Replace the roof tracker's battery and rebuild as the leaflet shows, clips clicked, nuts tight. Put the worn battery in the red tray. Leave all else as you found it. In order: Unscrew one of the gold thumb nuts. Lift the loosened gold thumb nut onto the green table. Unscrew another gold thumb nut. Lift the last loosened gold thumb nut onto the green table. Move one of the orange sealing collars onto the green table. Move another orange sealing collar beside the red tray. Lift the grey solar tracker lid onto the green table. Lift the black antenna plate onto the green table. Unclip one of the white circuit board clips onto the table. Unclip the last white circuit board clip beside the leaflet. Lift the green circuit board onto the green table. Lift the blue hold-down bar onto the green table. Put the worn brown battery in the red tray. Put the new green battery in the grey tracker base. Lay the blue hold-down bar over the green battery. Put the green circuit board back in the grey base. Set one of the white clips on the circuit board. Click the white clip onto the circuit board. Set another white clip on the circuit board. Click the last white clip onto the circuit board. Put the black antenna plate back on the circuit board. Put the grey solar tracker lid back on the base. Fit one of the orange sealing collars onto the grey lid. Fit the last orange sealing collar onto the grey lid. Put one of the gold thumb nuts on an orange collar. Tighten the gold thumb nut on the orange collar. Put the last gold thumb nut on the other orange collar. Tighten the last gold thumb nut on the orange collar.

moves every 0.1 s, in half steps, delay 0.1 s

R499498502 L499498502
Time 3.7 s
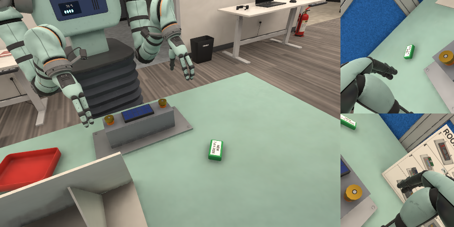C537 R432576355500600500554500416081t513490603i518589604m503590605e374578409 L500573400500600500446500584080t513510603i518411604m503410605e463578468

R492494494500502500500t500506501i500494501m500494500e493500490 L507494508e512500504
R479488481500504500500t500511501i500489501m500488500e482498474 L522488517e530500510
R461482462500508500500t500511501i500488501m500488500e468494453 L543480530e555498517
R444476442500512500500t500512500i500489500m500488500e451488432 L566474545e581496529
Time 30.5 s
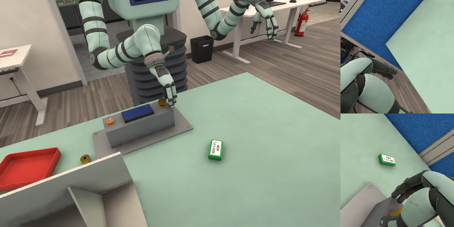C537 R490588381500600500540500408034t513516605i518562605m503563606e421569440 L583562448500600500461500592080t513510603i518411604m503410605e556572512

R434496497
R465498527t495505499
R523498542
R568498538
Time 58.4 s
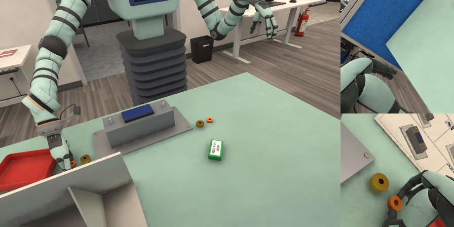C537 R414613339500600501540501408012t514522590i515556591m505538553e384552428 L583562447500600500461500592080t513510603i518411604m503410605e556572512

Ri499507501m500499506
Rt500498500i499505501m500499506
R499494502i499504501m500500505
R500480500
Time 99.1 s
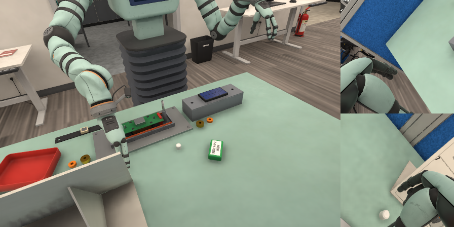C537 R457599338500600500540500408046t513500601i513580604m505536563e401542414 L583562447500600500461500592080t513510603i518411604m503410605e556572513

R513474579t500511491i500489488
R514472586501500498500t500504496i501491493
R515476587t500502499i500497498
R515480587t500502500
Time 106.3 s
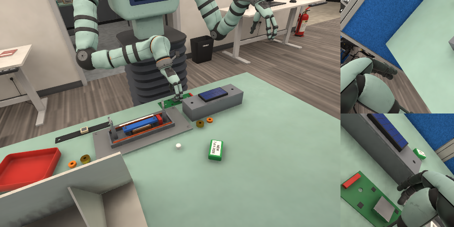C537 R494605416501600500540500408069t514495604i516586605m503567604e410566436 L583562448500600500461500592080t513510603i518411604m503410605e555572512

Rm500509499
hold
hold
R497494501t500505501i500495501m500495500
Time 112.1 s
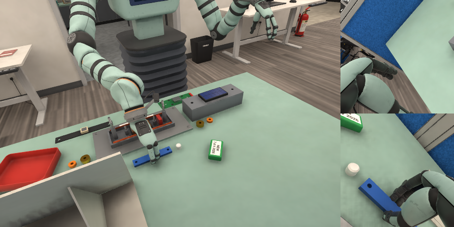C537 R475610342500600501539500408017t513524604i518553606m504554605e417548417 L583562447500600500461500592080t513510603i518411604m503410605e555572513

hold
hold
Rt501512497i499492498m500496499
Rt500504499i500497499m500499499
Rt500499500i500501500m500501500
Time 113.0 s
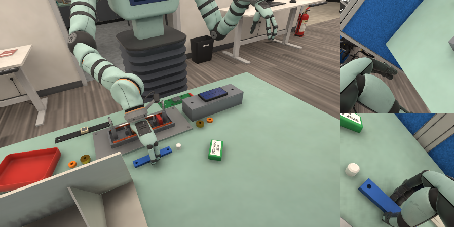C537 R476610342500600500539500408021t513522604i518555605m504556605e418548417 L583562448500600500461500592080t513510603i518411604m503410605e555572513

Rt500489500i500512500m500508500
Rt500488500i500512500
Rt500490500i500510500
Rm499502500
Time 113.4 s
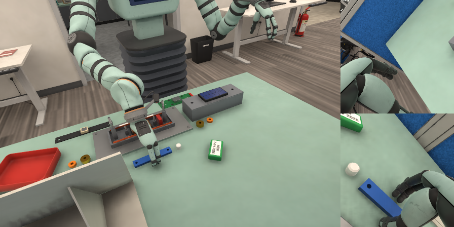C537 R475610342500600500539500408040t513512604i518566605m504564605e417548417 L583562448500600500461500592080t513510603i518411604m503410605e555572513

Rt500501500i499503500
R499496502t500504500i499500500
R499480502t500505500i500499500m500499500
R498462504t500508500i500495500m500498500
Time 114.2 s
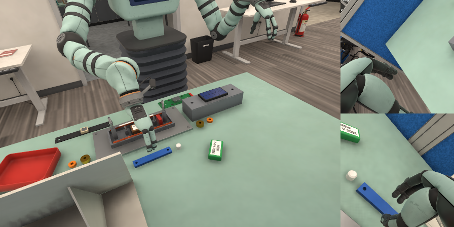C537 R473598348500600500539500408034t513518604i517564605m503563605e408547417 L583562447500600500461500592080t513510603i518411604m503410605e556573512

R465476588
R465492588502498501500
R473516574
R482536552
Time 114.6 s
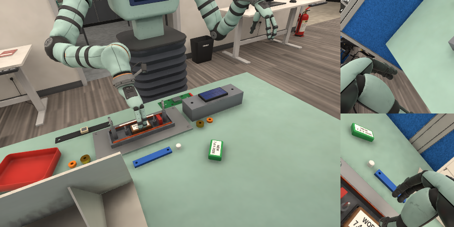C537 R466595367500600499540499408038t513514604i517564605m503565605e392551424 L583562448500600500461500592080t513510603i518411604m503410605e556572512

R491544527
R497544510
R500526504
hold
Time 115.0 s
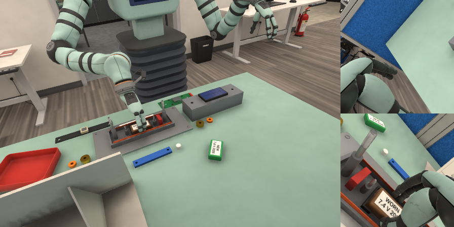C537 R464604371500600500540500408038t513514604i517564605m503563604e389555429 L583562447500600500461500592080t513510603i518411604m503410605e556572512

hold
R499506502i501500500
Rm500502501
Rt500503500i501498500m500499501
Rt500505500i500496500m500496500
Rm500496500
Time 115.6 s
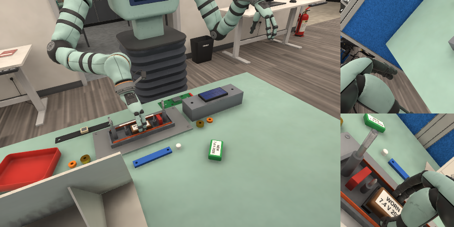C537 R464604371500600499539499408036t513515604i518565605m503563605e389556429 L583562448500600500461500592080t513510603i518411604m503410605e556572512

Rt500499500i500496500m500501500
R499502502t500501500i500501500m500501500
Rt500506499i500498500m500499500
Rt501511498i500496499m500498500
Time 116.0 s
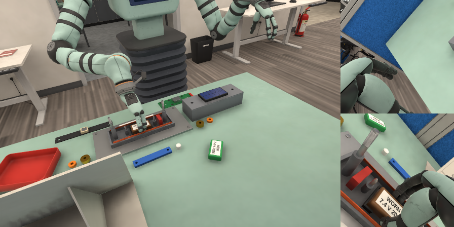C537 R464604372500600499540500408035t513515604i517563605m503562604e389556429 L583562448500600500461500592080t513510603i518411604m503410605e556572512

Rt501512498i500494499
R499500502m500497500
R499490502
R500478500i500494499
R501464498m500496499
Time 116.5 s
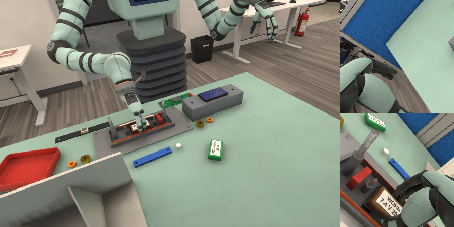C537 R464603372500600500540500408033t513517604i518562605m503562605e389556429 L583562447500600500461500592080t513510603i518411604m503410605e556572512

R503458495
R511468474
R518482453e532480469
R520490440
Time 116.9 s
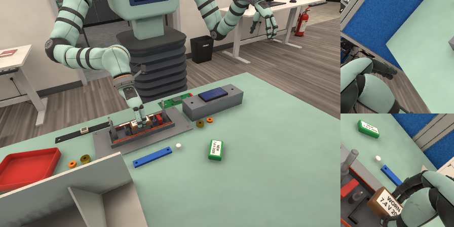C537 R466597367500600500540500408033t513517604i518562605m503562605e390553426 L583562448500600500461500592080t513510603i518411604m503410605e556572512

R512494438
R492496451
R471496465
R450496474
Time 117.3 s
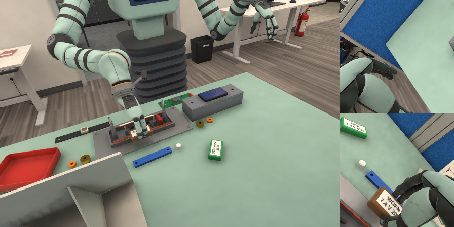C537 R466597355500600501540501408033t513517604i518562605m503562605e397549420 L583562447500600500461500592080t513510603i518411604m503410605e555572512

R436496476498500499500
R426496473
R421498470
R418498471
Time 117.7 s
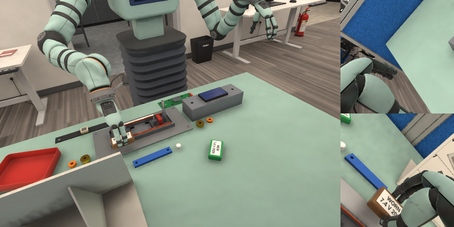C537 R452596348500600500540500408033t513517604i518562605m503562605e390546421 L583562448500600500461500592080t513510603i518411604m503410605e555572513

R416494474
R407494479
R397494480
R394494483
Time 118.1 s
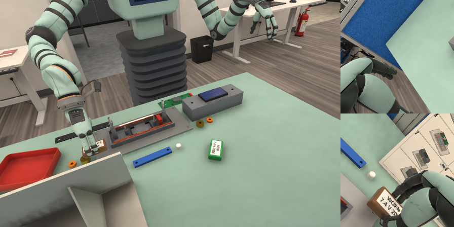C537 R432596342500600500540500408033t513517604i518562605m503562605e381542422 L583562447500600500461500592080t513510603i518411604m503410605e555572512

R394494487
R396492488
R396494488
R397494489499502502500
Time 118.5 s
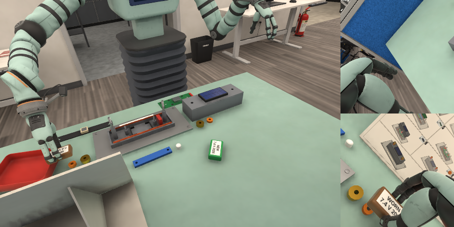C537 R408596338501600500540500408033t513517604i518562605m503562605e372537426 L583562447500600500461500592080t513510603i518411604m503410605e555572513

R400492488
R414494491
R432494496
R454494498
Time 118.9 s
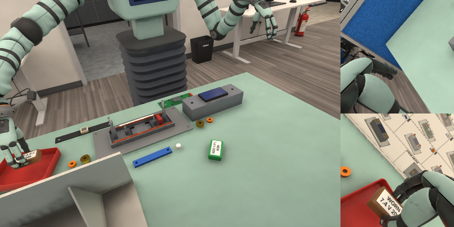C537 R388595336500600500539500408033t513517604i518562605m503562605e369535427 L583562447500600500461500592080t513510603i518411604m503410605e555572512

R473494499
R488494501
hold
hold
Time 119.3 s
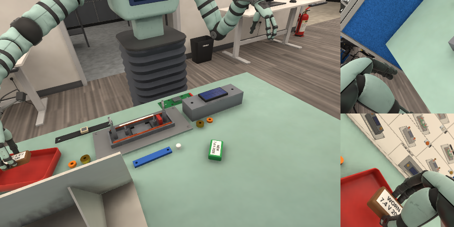C537 R382595335500600500539500408033t513517604i518562605m503562605e369535427 L583562447500600500461500592080t513510603i518411604m503410605e555572512

R501496503498500499500
hold
R501502503
R503514504
R504528505
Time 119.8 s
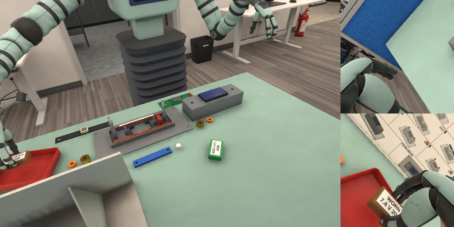C537 R382596335500600499539499408033t513517604i518562605m503562605e369535427 L583562447500600500461500592080t513510603i518411604m503410605e555572512

R504540505
R503538504
R503524504
R503510504
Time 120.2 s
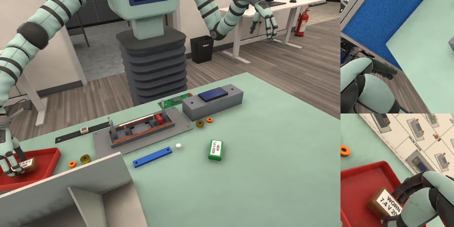C537 R383604335501600499539499408033t513517604i518562605m503562605e374539426 L583562447500600500461500592080t513510603i518411604m503410605e556572512

R503500504
hold
R501496503
hold
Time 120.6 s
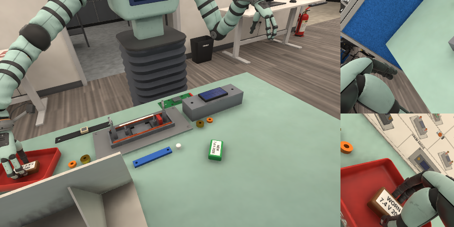C537 R383606335500600499539499408033t513517604i518562605m503562605e375540426 L583562447500600500461500592080t513510603i518411604m503410605e555572512

hold
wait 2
R503496504
hold
hold
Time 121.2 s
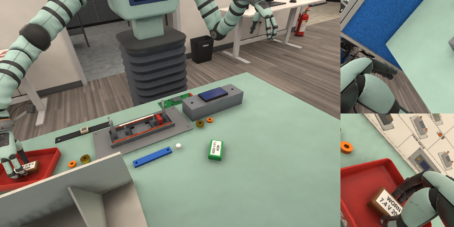C537 R383606335500600499539499408033t513517604i518562605m503562605e374540426 L583562447500600500461500592080t513510603i518411604m503410605e555572512

hold
Rt500505500i500497500m500498500
Rt500501500i500499500m500499500
Rt500499500i500501500m500501500
Rt500499500i500502500m500502500
Rt500498500i500503500m500503500
Rt500497500i500503500m500503500
Rt500493500i500506500m500507500
Ri500506500
hold
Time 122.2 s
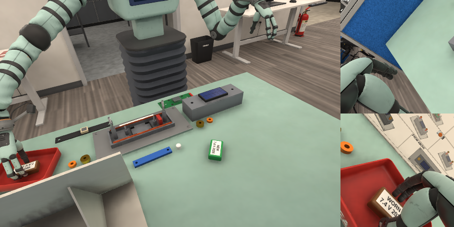C537 R383606336500600499539499408043t513512605i518567605m503567605e374540426 L583562447500600500461500592080t513510603i518411604m503410605e555572512

hold
hold
hold
R501482503
R502460501
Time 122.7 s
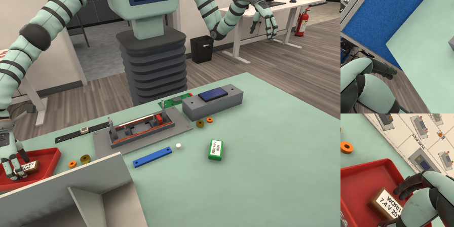C537 R383606336501600499539499408051t513508605i518571605m503571605e374540426 L583562447500600500461500592080t513510603i518411604m503410605e555572512

R507440504500496500500
R520426508500490500500
R545428517500484500500e469464504
R576442524501482498500
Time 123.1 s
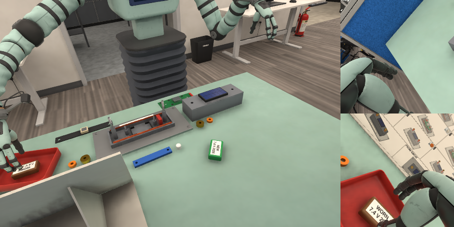C537 R385595336500600499542499409051t513508605i518571605m503571605e368535428 L583562447500600500461500592080t513510603i518411604m503410605e555572512

R594462527501480498500
R605480528501480498500
R609492530503480499500
R609496530500480500500
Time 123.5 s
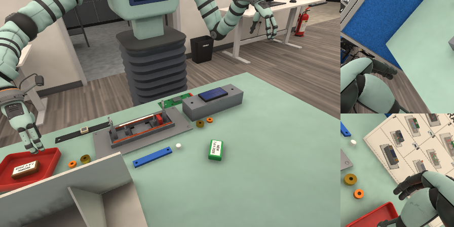C537 R404587341500600499555499416051t513508605i518571605m503571605e366531428 L583562447500600500461500592080t513510603i518411604m503410605e556572512

R607496529500480500500
R609496530501480498500
R606496531501480498500
R606496531500480500500
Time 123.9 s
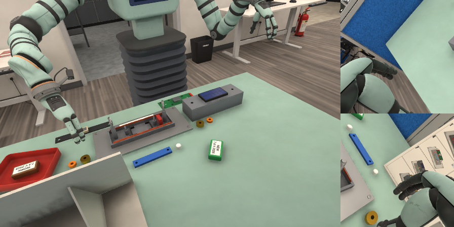C537 R428587347500600500567500426051t513508605i518571605m503571605e372534424 L583562447500600500461500592080t513510603i518411604m503410605e556572512

R607496529500480500500
R605496528501480498500
R604496530501480498500
R606496531500480500500
